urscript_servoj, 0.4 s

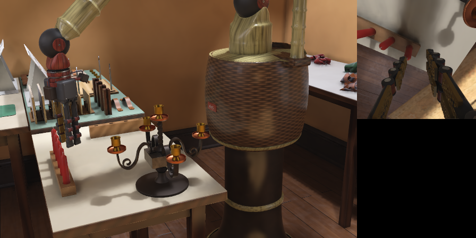R joints -8 50 24 57 1 50 -16, 764 111 943, -2 0 -100, -41 91 1, 39. Torso joints 365. Base. Camera 958 1289 1378, -41 -86 -32, -90 44 -3
servoj([-0.1464, 0.8655, 0.4223, 0.9901, 0.0096, 0.8712, -0.2772])
rq_move(180)
set_torso([0.365])
set_base([0.000, 0.000, 0.0000])

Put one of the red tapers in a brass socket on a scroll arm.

servoj([-0.1250, 0.9340, 0.4062, 0.9326, -0.0030, 0.8627, -0.3069])
set_base([0.000, 0.000, -0.0001])
